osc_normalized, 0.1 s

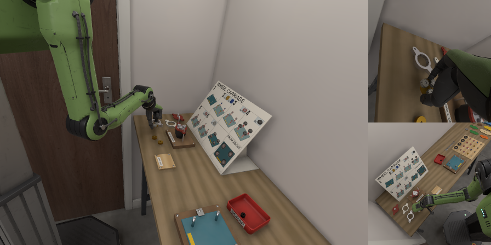R 457 -194 47, 1 -14 -99, 99 10 0, 21, tips 15 22 124, 15 71 125, 7 44 63, -10 42 56. Base. Camera -287 -607 533, 83 28 -47, 38 -92 12

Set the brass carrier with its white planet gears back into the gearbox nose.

[0.004, -0.004, 0.066, 0.000, 0.001, -0.014, 0.89, 0.000, 0.000, 0.000, 0.000, 0.000, 0.000, 0.000, 0.000, 0.000, 0.000, 0.000, 0.000, 0.000, 0.000, 0.000]
